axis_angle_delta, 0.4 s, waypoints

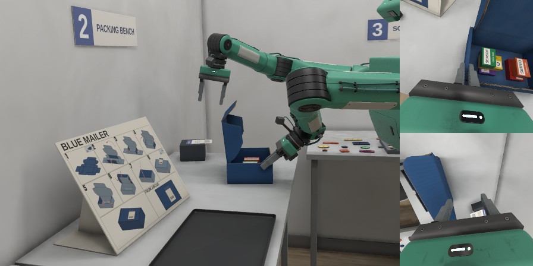R 735 -111 292, 20 -1 -98, 98 -4 20, 70. L 548 16 70, 77 -3 -64, -4 -100 1, 9. Base. Camera 641 1388 449, 9 -98 -19, -100 -9 -4

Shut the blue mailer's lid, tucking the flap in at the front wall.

right position: -3.3 -2.7 -0.2; rotation: -0.66 -0.67 -0.34 0.5; gripper: 7.5
left position: 0.0 0.1 0.0; rotation: 0.51 0.16 -0.84 0.1; gripper: 0.8
base: 0.0 0.0 0.0
